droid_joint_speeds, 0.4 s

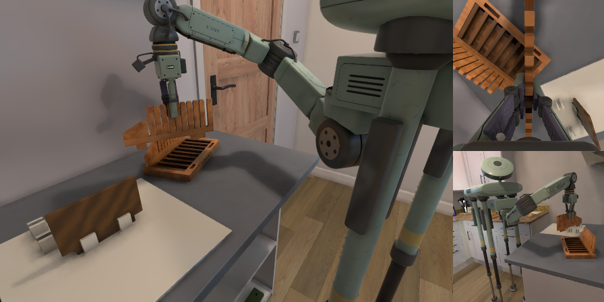R joints 19 111 -67 97 -65 109 4, 608 252 200, 0 -1 -100, -99 15 0, 9. Torso joints 618. Base. Camera -27 477 379, 77 -48 -42, -54 -84 -2

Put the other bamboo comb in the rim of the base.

[0.24, -0.05, 0.01, 0.16, -0.01, -0.05, -0.81, 1.00, 0.000, 0.000, 0.000, 0.000]
